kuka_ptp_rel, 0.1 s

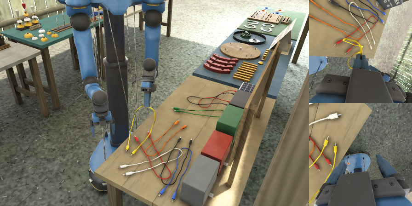R joints -5 20 94 0 -114 6, 543 -171 132, 0 0 -100, 0 -100 0, 94. L joints -18 -1 134 0 -97 73, 476 84 228, 55 -18 -82, 65 -52 55, 4. Torso joints 773. Base. Camera 1644 -225 1079, -79 24 -57, 27 96 4

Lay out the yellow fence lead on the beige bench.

R: PTP_REL {A1 0.02, A2 0.04, A3 -0.09, A4 0.01, A5 0.04, A6 -0.01}
L: PTP_REL {A1 0.98, A2 -4.50, A3 0.42, A4 0.14, A5 4.01, A6 -0.76}
L: GRIP(0.0)
